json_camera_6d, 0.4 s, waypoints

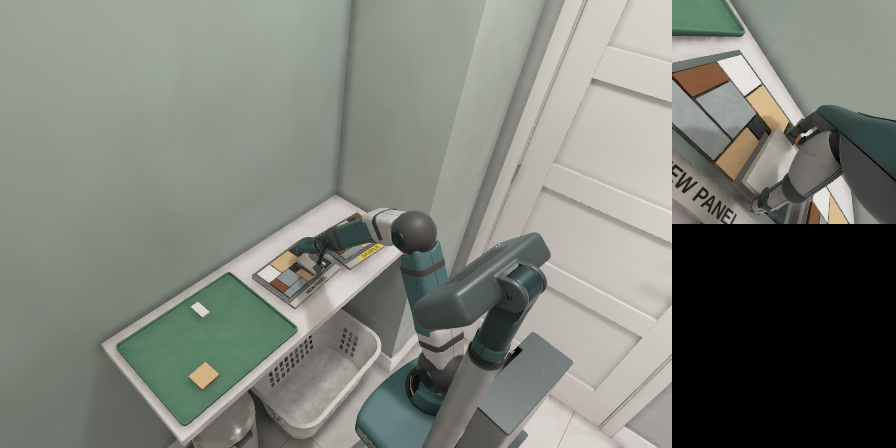R -86 125 1475, 5 61 79, -78 -48 42, 58, tips 15 -2 125, 15 96 126, 7 44 65. Base. Camera 1109, 7 -75 -65
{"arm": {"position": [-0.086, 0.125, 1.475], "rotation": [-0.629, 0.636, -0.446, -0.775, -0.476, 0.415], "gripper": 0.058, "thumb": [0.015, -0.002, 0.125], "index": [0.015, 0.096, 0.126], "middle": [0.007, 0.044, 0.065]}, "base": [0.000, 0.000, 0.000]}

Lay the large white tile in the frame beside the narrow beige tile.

{"arm": {"position": [-0.087, 0.130, 1.479], "rotation": [-0.629, 0.636, -0.447, -0.776, -0.475, 0.415], "gripper": 0.043, "thumb": [0.015, 0.003, 0.126], "index": [0.015, 0.091, 0.127], "middle": [0.007, 0.044, 0.066]}, "base": [0.000, 0.000, 0.000]}
